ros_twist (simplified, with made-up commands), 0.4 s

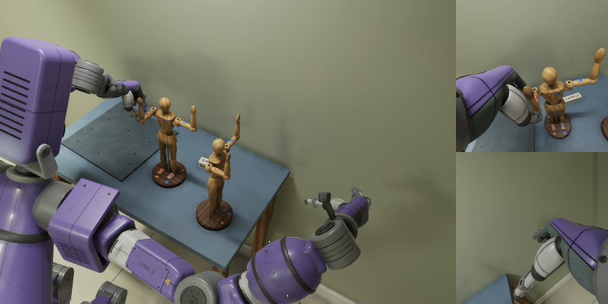R 311 -695 359, 67 47 -57, 57 -82 0, 96, tips 15 -12 123, 21 106 124, 4 106 125, -13 107 122. L 462 -115 304, 4 -31 -95, -100 -5 -2, 16, tips 16 -25 125, 16 -69 126, 7 -44 68, -10 -42 60. Base. Camera -340 -616 1094, 68 19 -71, 33 -94 6

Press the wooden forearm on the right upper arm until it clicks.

right_twist: {linear: {x: 0.000, y: 0.000, z: 0.000}, angular: {x: 0.00, y: 0.00, z: 0.00}}
right_gripper: {position: 0.096}
right_thumb: {thumb_x: 0.000, thumb_y: 0.000, thumb_z: 0.000}
right_index: {index_x: 0.000, index_y: 0.000, index_z: 0.000}
right_middle: {middle_x: 0.000, middle_y: 0.000, middle_z: 0.000}
right_ring: {ring_x: 0.000, ring_y: 0.000, ring_z: 0.000}
left_twist: {linear: {x: -0.005, y: 0.000, z: 0.039}, angular: {x: -0.10, y: 0.00, z: -0.03}}
left_gripper: {position: 0.026}
left_thumb: {thumb_x: 0.001, thumb_y: 0.018, thumb_z: 0.000}
left_index: {index_x: -0.002, index_y: -0.019, index_z: 0.000}
left_middle: {middle_x: -0.001, middle_y: 0.002, middle_z: 0.009}
left_ring: {ring_x: 0.000, ring_y: 0.004, ring_z: 0.010}
cmd_vel: {linear: {x: 0.000, y: 0.000}, angular: {z: 0.000}}
